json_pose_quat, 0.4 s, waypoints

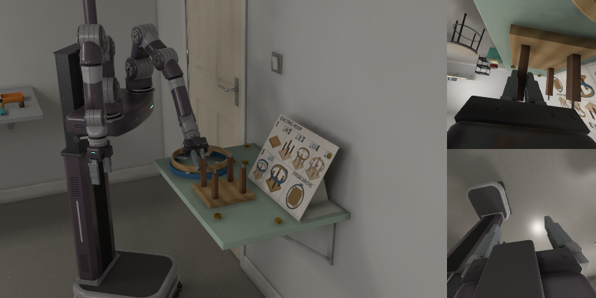R 116 -398 151, 1 0 -100, 0 -100 0, 94. L 425 -140 100, 44 -65 -63, 83 56 0, 19. Base. Camera 941 -2072 972, -20 91 -37, 98 21 -1
{"right": {"position": [0.116, -0.398, 0.151], "rotation": [0.002, -1.000, -0.001, -0.003], "gripper": 0.094}, "left": {"position": [0.425, -0.140, 0.100], "rotation": [0.381, 0.424, 0.796, -0.202], "gripper": 0.019}, "base": [0.000, 0.000, 0.000]}

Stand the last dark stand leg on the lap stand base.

{"right": {"position": [0.117, -0.399, 0.150], "rotation": [0.002, -1.000, -0.001, -0.002]}, "left": {"position": [0.426, -0.141, 0.084], "rotation": [0.377, 0.421, 0.801, -0.200], "gripper": 0.000}}
